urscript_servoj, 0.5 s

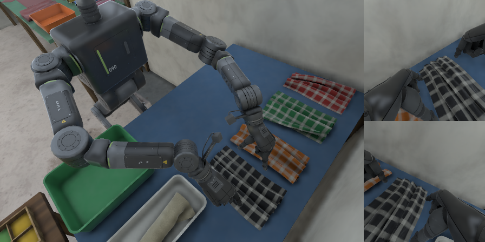R joints 83 23 -91 64 58 -50 64, 681 -102 63, 3 23 -97, 99 -12 0, 69, tips 15 -11 123, 15 103 125, 6 43 74, -10 40 66, -22 39 60. L joints 73 15 -65 55 56 -55 33, 686 58 67, -4 -23 -97, -99 14 1, 68, tips 15 11 123, 15 -101 125, 6 -43 74, -10 -41 66, -22 -39 59. Torso joints 272. Base. Camera 779 -311 740, -48 39 -79, 74 66 -12
servoj([1.4563, 0.4011, -1.5872, 1.1242, 1.0106, -0.8760, 1.1256]) # right
rq_move(72) # right
set_thumb([0.015, -0.011, 0.123]) # right
set_index([0.015, 0.103, 0.125]) # right
set_middle([0.006, 0.043, 0.074]) # right
set_ring([-0.010, 0.040, 0.066]) # right
set_little([-0.022, 0.039, 0.060]) # right
servoj([1.2732, 0.2599, -1.1387, 0.9559, 0.9762, -0.9618, 0.5771]) # left
rq_move(75) # left
set_thumb([0.015, 0.011, 0.123]) # left
set_index([0.015, -0.101, 0.125]) # left
set_middle([0.006, -0.043, 0.074]) # left
set_ring([-0.010, -0.041, 0.066]) # left
set_little([-0.022, -0.039, 0.059]) # left
set_torso([0.272])
set_base([0.000, 0.000, 0.0000])

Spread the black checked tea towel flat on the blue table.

servoj([1.4332, 0.3704, -1.5814, 1.0937, 0.9725, -0.8662, 1.1969]) # right
rq_move(71) # right
set_thumb([0.015, -0.011, 0.124]) # right
set_index([0.015, 0.104, 0.125]) # right
set_middle([0.006, 0.043, 0.075]) # right
set_little([-0.021, 0.039, 0.060]) # right
servoj([1.2623, 0.2080, -1.1320, 0.8698, 0.9698, -0.9123, 0.5753]) # left
rq_move(76) # left
set_thumb([0.015, 0.011, 0.124]) # left
set_index([0.015, -0.103, 0.125]) # left
set_ring([-0.010, -0.041, 0.065]) # left
set_little([-0.021, -0.039, 0.059]) # left
set_base([0.000, 0.000, -0.0001])
